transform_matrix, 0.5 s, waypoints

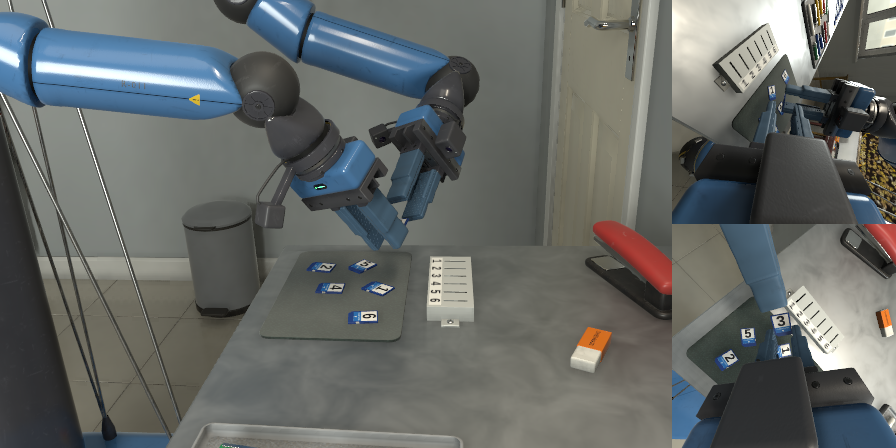R 535 189 843, 31 48 -82, 95 -10 30, 23. L 531 246 865, 17 -85 -50, -30 -52 80, 24. Base. Camera 923 -392 1130, -58 73 -36, 80 60 -7
right matrix: -0.063 0.949 0.308 0.535 0.871 -0.098 0.481 0.189 0.487 0.298 -0.821 0.843; gripper: 0.023
left matrix: 0.939 -0.300 0.165 0.531 -0.017 -0.522 -0.853 0.246 0.342 0.798 -0.496 0.865; gripper: 0.024
base: 0.000 0.000 0.000

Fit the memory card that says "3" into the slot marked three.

right matrix: -0.172 0.940 0.295 0.537 0.851 -0.009 0.525 0.196 0.496 0.342 -0.798 0.844; gripper: 0.000
left matrix: 0.939 -0.300 0.166 0.532 -0.017 -0.523 -0.852 0.248 0.342 0.798 -0.496 0.863
